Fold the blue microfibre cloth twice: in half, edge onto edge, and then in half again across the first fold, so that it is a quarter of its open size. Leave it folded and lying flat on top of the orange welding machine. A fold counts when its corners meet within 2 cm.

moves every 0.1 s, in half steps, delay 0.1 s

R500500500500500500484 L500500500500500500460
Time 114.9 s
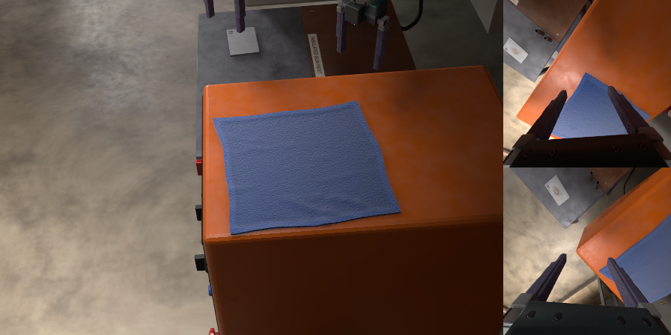C547 R476700538500600500575500433080e453649588 L546707512500600500575500433080e600656520

R503502494498496502500 L503502488498500502460
R505506486492492501500 L505506470491500505460
R508514475486484503500 L509512445485498513500
R514520463480478504500 L514518417480496518500
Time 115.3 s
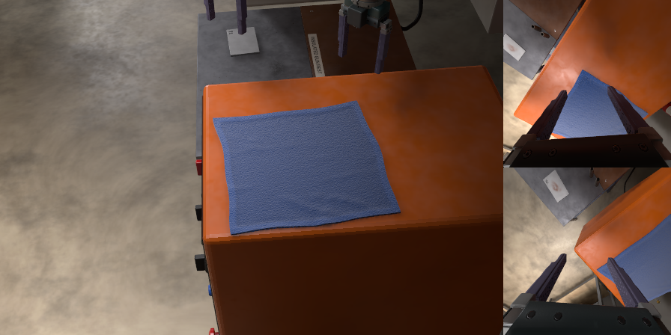C547 R477701535499600495579497438071e454650587 L546709505495600495575500434070e603655523

R516522455477474506500 L518520399476496522466
R516522453475472506500 L518520395472498521500
R516522453475472506500 L518520393470498521500
R516524453475472508500 L518520393472496521500
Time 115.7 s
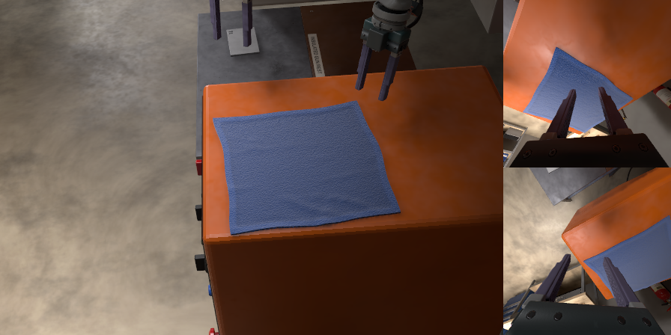C547 R480706525497597477590492456064e454653587 L550713484480595476576500436036e608653528

R516524453475472508500 L518520395472496521500
R516524453475472506500 L518520393472496521500
R516522453475472506500 L516520395472496521500
R516522453475472506500 L516520395472496523500
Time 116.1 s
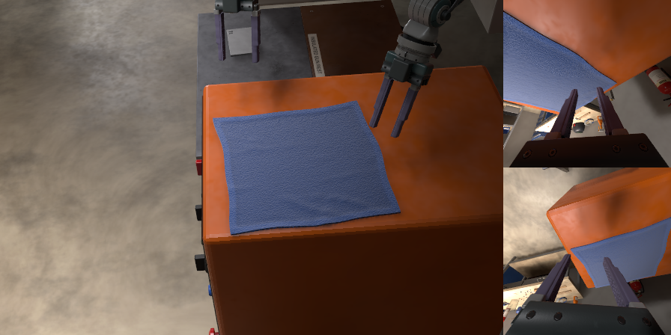C547 R484712515499591460597491478064e455658586 L554718461467585458578500438036e608654528

R516522455475474506500 L516522399474498522500
R514522455473474506500 L516524399476496520500
R516524453475472506500 L514532415481496512500
R514524453475472506500 L512540435
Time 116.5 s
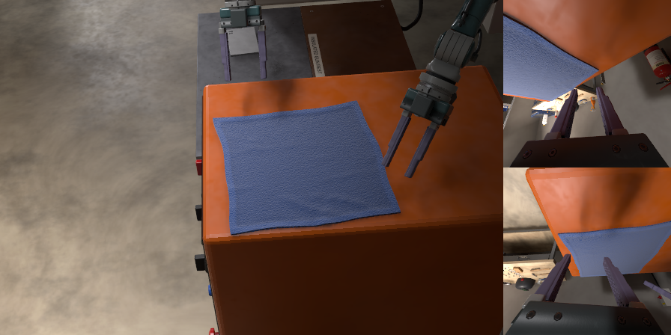C547 R487716505505583444600493499064e456664586 L557723441457572445579500439036e602660522

R516524455475472506500 L508542459
R514526457475474506500e510524499 L502538482
R514534461480478504500 L501528494
R511542465486486503500
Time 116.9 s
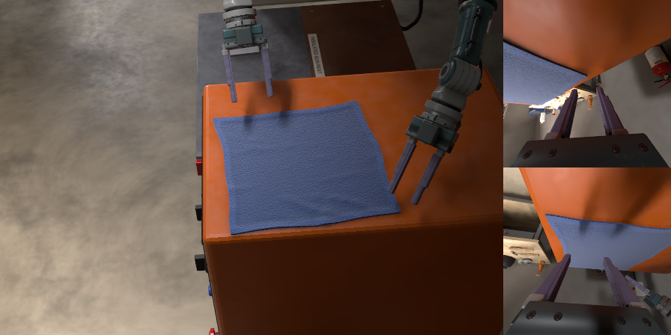C547 R491723496514573433598499519064e459669586 L558731435457571444579500439036e596666519

R508544475494494501500
R505542486
R501528494
R500512498 L498502500
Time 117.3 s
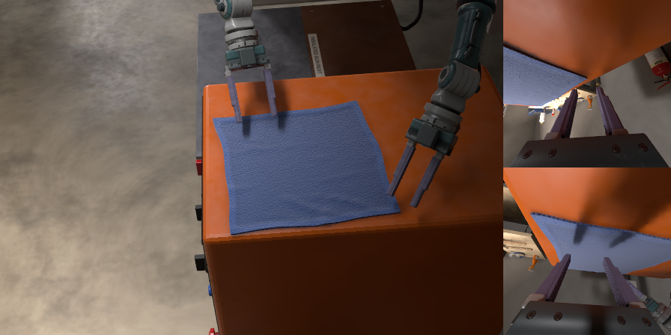C547 R492731492516571431598500522064e465675584 L558731435457571444580500439036e595666519

hold
L500500500
hold
R500506502 L500510500
R500514502 L498526500
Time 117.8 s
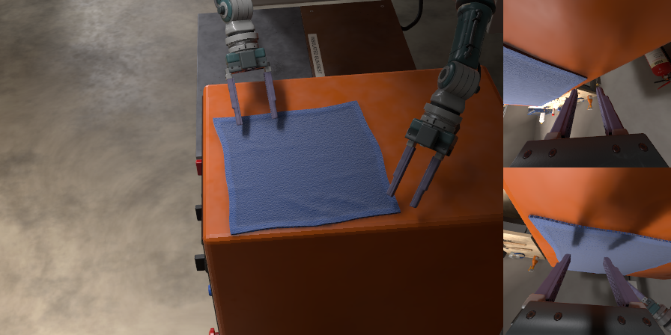C547 R492731492515571431598500522064e465675584 L558731435457571444580500439036e595667519

R500522502 L496536500
R500522502 L496536500
R500516502 L498526500
hold
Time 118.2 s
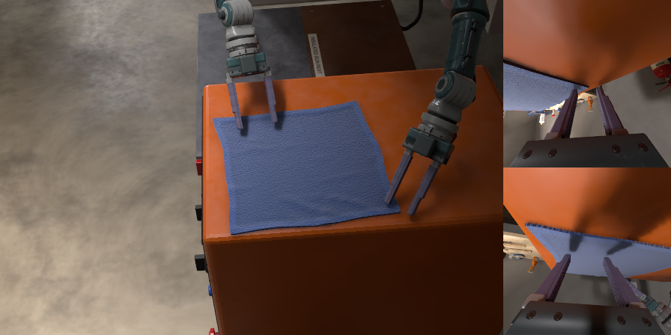C547 R492735492515571431598500522064e466677584 L558738435457571444580500439036e592671518

hold
hold
hold
L500510504500500498464
hold
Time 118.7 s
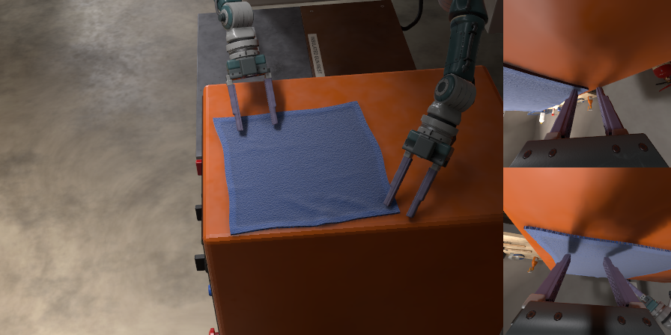C547 R492736492515571431598500522064e466677584 L557738435457570443580500440036e592671518

hold
hold
hold
L502510502
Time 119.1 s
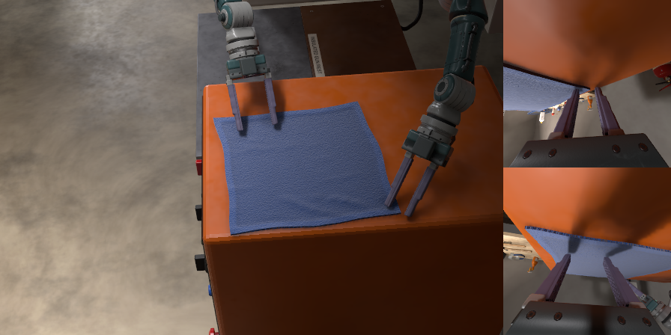C547 R492736492515571431598500522064e466677584 L557738435456570443580501440021e592672518

hold
hold
hold
hold
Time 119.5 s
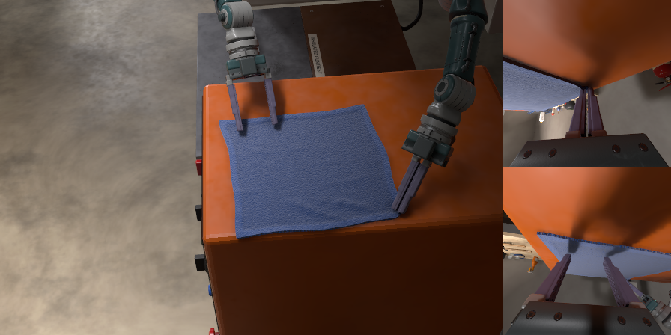C547 R492736492515571431598500522064e466677584 L557738435457570443580500440002e592672518

hold
R500508502 L502504504
R500518502 L502494504
R512518501 L512490503
R528510501 L528490501
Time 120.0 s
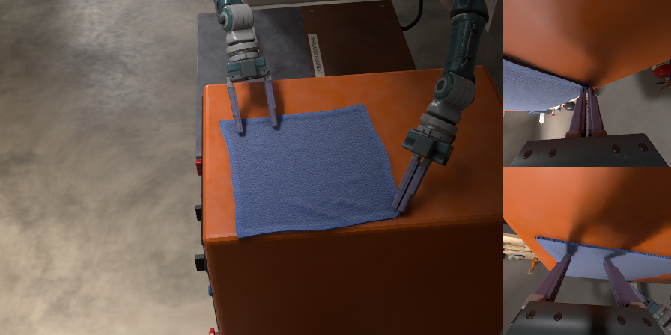C547 R493738492515571431598500522064e468678584 L558737435457570443580500440002e593670518

R544508504 L544478506502502498500
R552508505 L551458515502504496500
R540508504 L538440526507510493500
R520508504 L517434536511518485500
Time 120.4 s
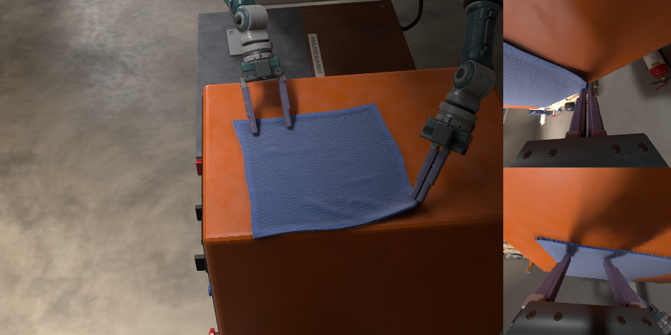C547 R501738492515570431598500522064e472679583 L567728438457573447577499437002e600664521

L500436544514524479500
L497438552514526477500
L495444558514524477500
L494448564514524477500
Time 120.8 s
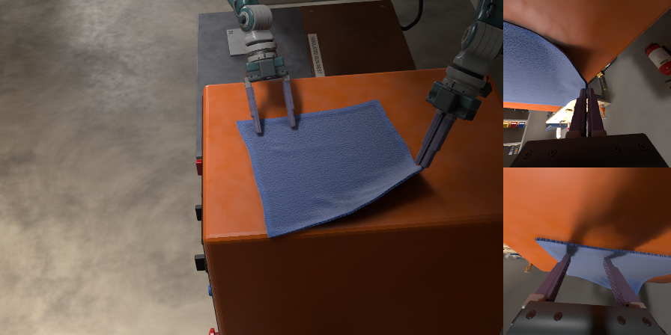C547 R502738492515570431598500522064e472679583 L567715448462584461565494424002e605656525

L491456570514526477500
L489464573514526477500
L489476577514526477500
L488486579514526477500
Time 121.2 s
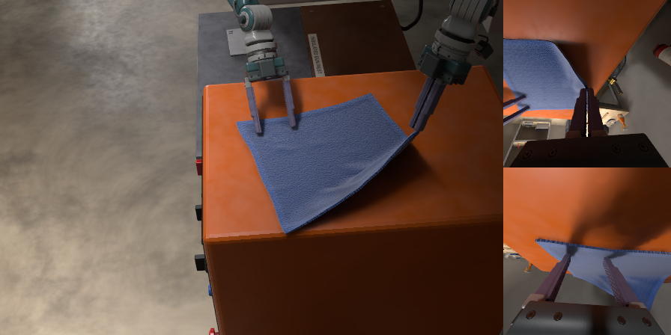C547 R502738492515570431598500522064e472679583 L565707464472593475549491413002e608652528

L484496581514526477500
L480506583516526477500
L480516583516526477500
L479524578516526477500
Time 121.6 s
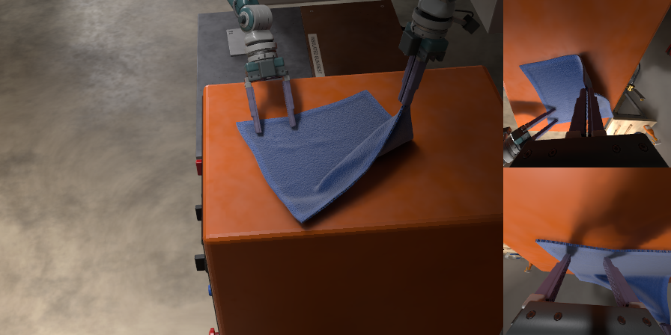C547 R502738492515570431598500522064e472679583 L562708481485598489530494405002e608651528

L479526570514522479500
L482524561512520483500
L488520547509516487500
L489516533509512491500
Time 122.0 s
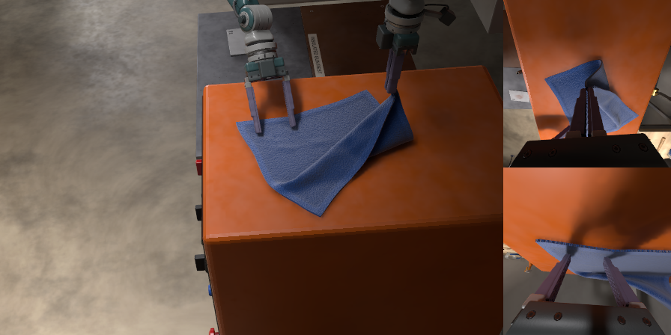C547 R502738492515570431598500522064e472679583 L558712493497600498516498401002e606653526

L494510522505506494500
hold
hold
L500500500502500500500
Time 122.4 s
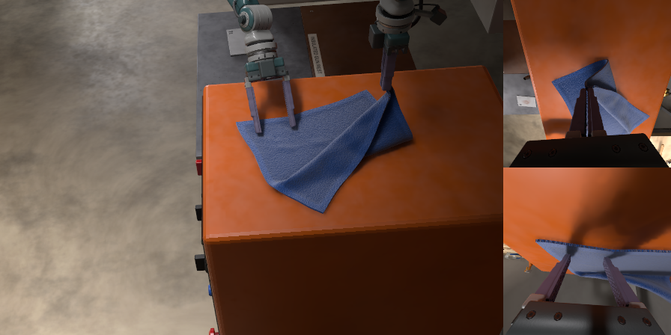C547 R502738492515570431598500522064e472679583 L558714496500600499513500401002e605654525

hold
hold
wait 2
L498506518
L496512538
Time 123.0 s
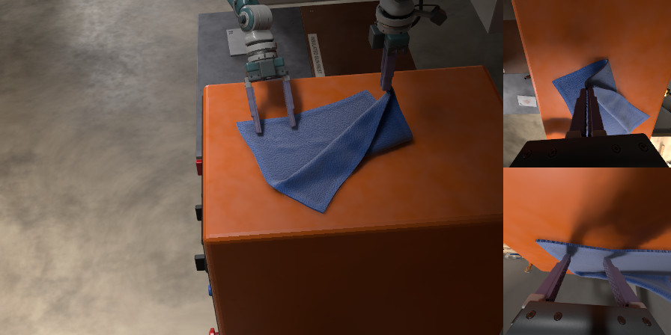C547 R502738492515570431598500522064e472679583 L557714496500600500513500401002e605654525

L492520564
L490528581
L488542587
L488554579
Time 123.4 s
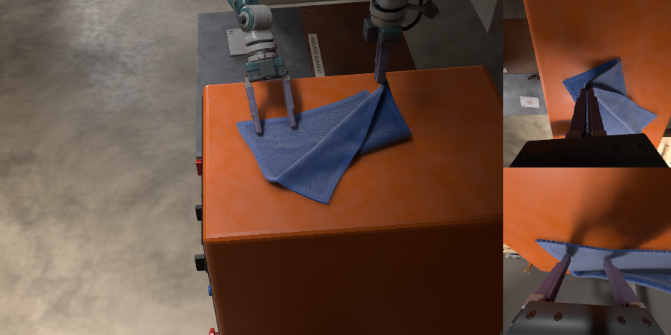C547 R502738492515570431598500522064e472679583 L556719510500600499513499401002e608652528

L491560555
L495558532
L497550516
L499536508
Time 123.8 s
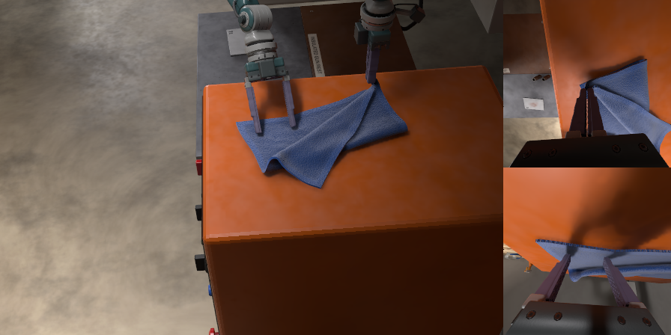C547 R502738492515570431598500522064e472679583 L554730520500600500513500401002e607654527

L500518504
hold
hold
L502502502500502500534
hold
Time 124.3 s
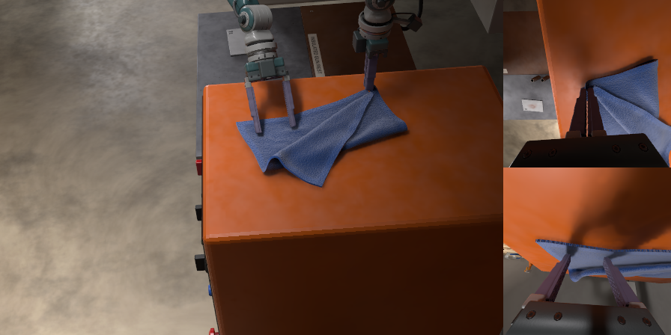C547 R502738492515570431598500522064e472679583 L554734521500600500513500401002e606656526

hold
L500500500
hold
hold
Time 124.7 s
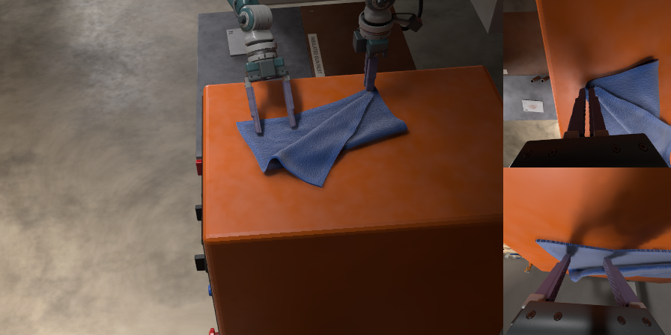C547 R502738492515570431598500522064e472679583 L554734521500600500512500401014e606656526

hold
hold
L500496500
L500480500506498499500
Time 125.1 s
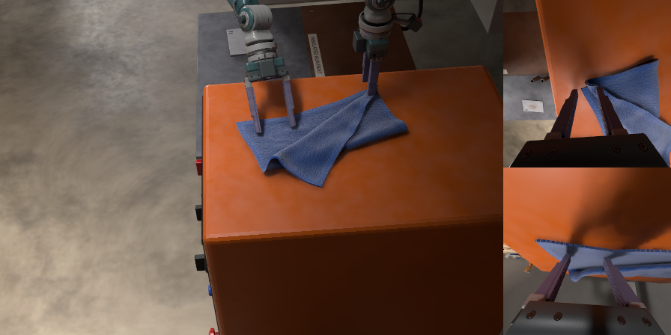C547 R502738492515570431598500522064e472679583 L554734521500600500512500401036e606656526

R502506504 L500460496510498497500
R502496504500498500500 L490440475512498501500
R503486506498498500500 L476432452509498509500
R505480513490496497500 L463450426500494518500
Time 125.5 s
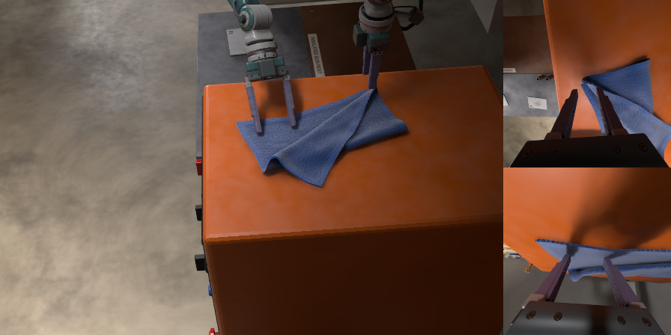C547 R502737493516570430597500522064e471679583 L552724517499600507514507401036e606655526

R506480521484494495500 L455476405494492526500
R508488525482492494500 L452494395489490527500
R510494523484494497500 L450500393487490527500
R508498519488496497500 L450500395487490529500
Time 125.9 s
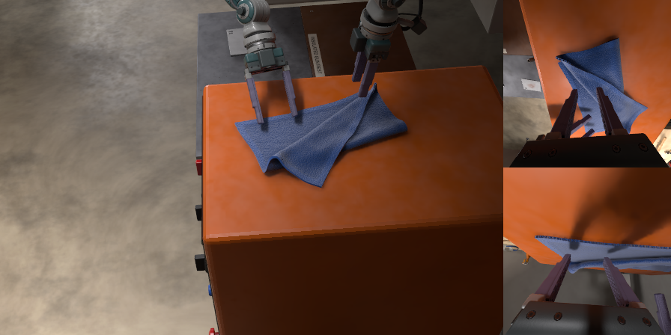C547 R503734497521562424596500527064e463684590 L543719497481598503519506402036e602658522

R507498515492496497500 L450500393487490529500
L452500393485490527500
L452502393485490527500
L452506393485488529500e454522478
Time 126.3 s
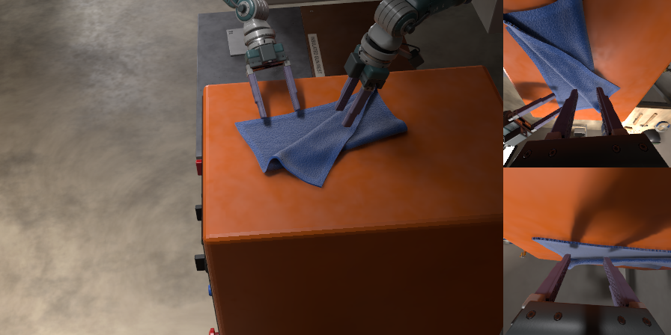C547 R504733500523558422596500529064e461686592 L532719475462592493524503403036e594664517

L453514399487488527500e446526479
L465532420488492519500
L479552450491494513500
L490552473
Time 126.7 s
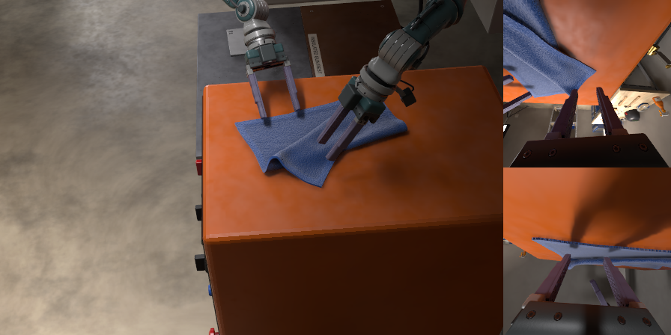C547 R504733499523558422596500529064e461686592 L523723457447583484530501405036e583670514

L497544490
R500500500498500500500 L500526496
L500512498
hold
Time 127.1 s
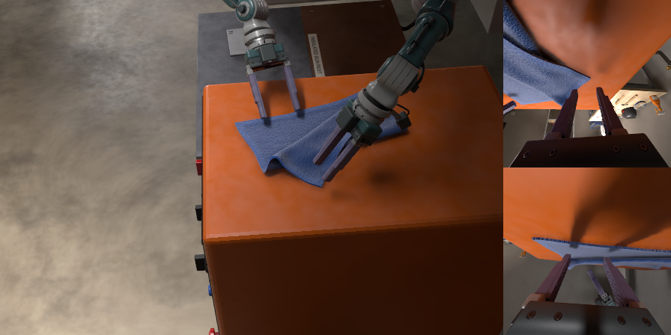C547 R504733500523557421596500529064e461686592 L523731454445582482531500405036e580673514

L500502502500500500500
hold
R502502502 L500500498
R507508511 L499506494
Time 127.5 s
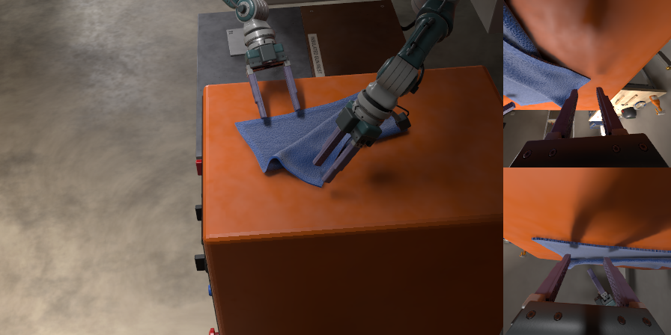C547 R504733500523557421596500529064e461686592 L522731454445582482531500405036e581673514

R510514517 L499516492
R509522515 L499526494
R505526507 L498532496
R502518502 L500528498
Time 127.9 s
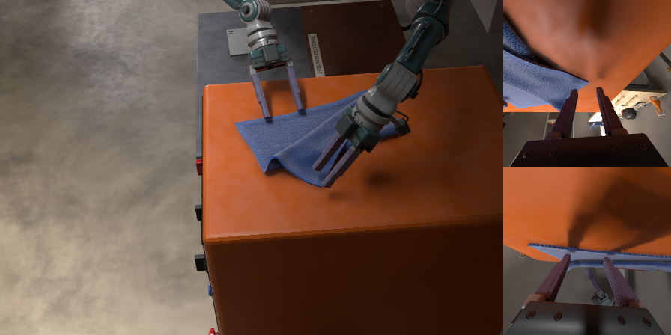C547 R506737502523557421596500528064e462690595 L522735453445582482531500405036e576675514

L500522498
hold
hold
hold
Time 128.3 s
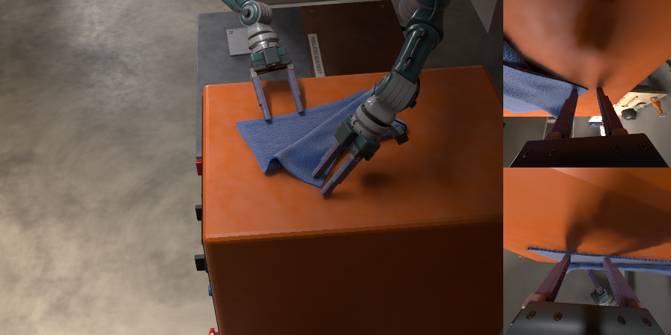C547 R506737502524556421596500529064e463690595 L522738452445582482531500405036e575676514

hold
L502508502500500498464
hold
hold
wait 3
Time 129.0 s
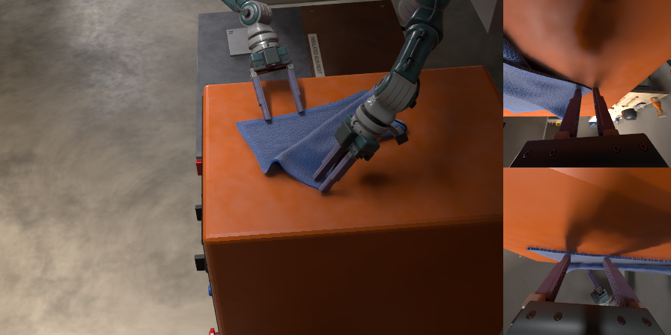C547 R506737502524556421596500529064e463691595 L522738453445581482531501405012e575676514

hold
hold
L502500504500500496500
L497484510501500492500
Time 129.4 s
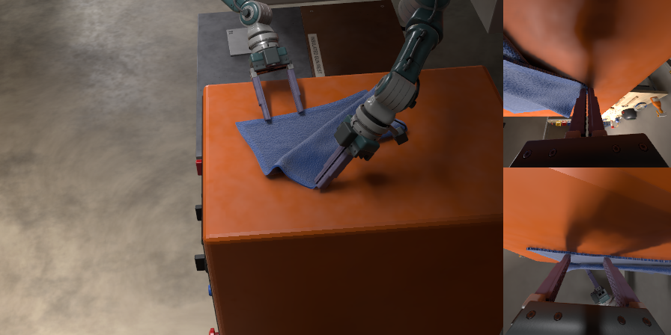C547 R506737502524556421596500529064e463691595 L522738453445582482531500405002e575676514

L488462517503500486500
L478436524506500480500
L471420531508500477500
L466418537508500475500
